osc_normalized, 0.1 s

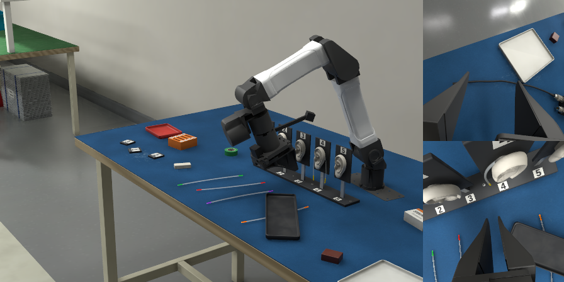R 282 -361 79, -38 2 -92, 0 100 2, 15. L 316 362 124, 57 -46 -67, -50 -85 15, 75. Camera 1197 1005 699, -42 -85 -32, -90 44 -1

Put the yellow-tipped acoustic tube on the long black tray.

[-0.003, 0.001, -0.012, 0.000, 0.015, -0.001, 0.59, 0.000, 0.000, 0.000, 0.000, 0.000, 0.000, -1.00]
